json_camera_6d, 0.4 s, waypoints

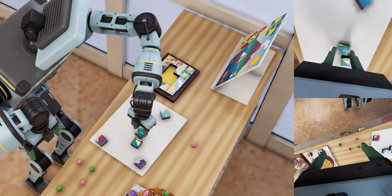R -356 161 1529, -5 58 81, 57 -66 50, 110. L -25 130 1793, -6 57 82, 75 57 -34, 43. Base. Camera 1579, 5 -58 -81
{"right": {"position": [-0.356, 0.161, 1.529], "rotation": [-0.823, -0.485, 0.295, 0.565, -0.657, 0.499], "gripper": 0.110}, "left": {"position": [-0.025, 0.130, 1.793], "rotation": [0.662, -0.591, 0.460, 0.747, 0.568, -0.344], "gripper": 0.043}, "base": [0.000, 0.000, 0.000]}

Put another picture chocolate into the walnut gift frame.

{"right": {"position": [-0.356, 0.161, 1.529], "rotation": [-0.824, -0.484, 0.295, 0.565, -0.657, 0.499], "gripper": 0.110}, "left": {"position": [-0.026, 0.136, 1.802], "rotation": [0.661, -0.593, 0.461, 0.749, 0.566, -0.345], "gripper": 0.031}, "base": [0.000, 0.000, 0.000]}
